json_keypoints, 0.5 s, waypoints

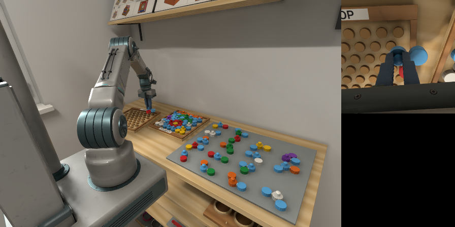R 553 425 86, 2 1 -100, 27 -96 0, 13. Base. Camera -123 -471 524, 63 66 -41, 69 -72 -9
{"arm": {"points": [550.3, 424.1, 205.8, 548.3, 440.9, 85.9, 556.9, 409.6, 85.8]}, "base": [0.0, 0.0, 0.000]}

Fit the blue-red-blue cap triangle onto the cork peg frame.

{"arm": {"points": [561.8, 515.1, 193.8, 561.8, 526.6, 74.0, 567.2, 507.3, 73.8]}}
